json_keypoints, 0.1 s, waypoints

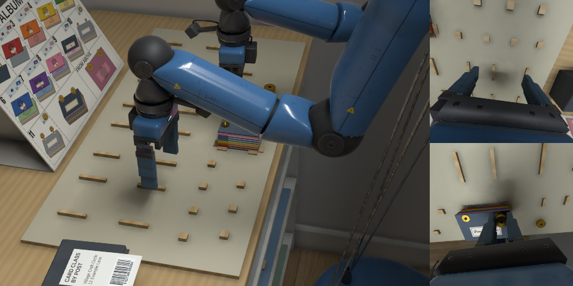R 429 -61 79, 0 -1 -100, 12 -99 0, 25. L 494 226 93, 0 0 -100, 4 100 0, 94. Base. Camera 106 1167 918, 23 -76 -61, -96 -27 -2
{"right": {"points": [429.0, -60.2, 199.2, 426.0, -38.6, 79.1, 431.6, -83.1, 79.3]}, "left": {"points": [494.1, 226.6, 213.2, 496.6, 283.4, 93.2, 491.9, 169.5, 93.3]}, "base": [0.0, 0.0, 0.000]}

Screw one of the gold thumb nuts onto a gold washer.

{"right": {"points": [429.8, -56.7, 197.2, 426.7, -38.2, 77.2, 432.6, -74.7, 77.1]}, "left": {"points": [493.4, 225.3, 214.1, 495.5, 282.4, 94.2, 490.7, 168.5, 94.0]}, "base": [0.0, 0.1, 0.000]}
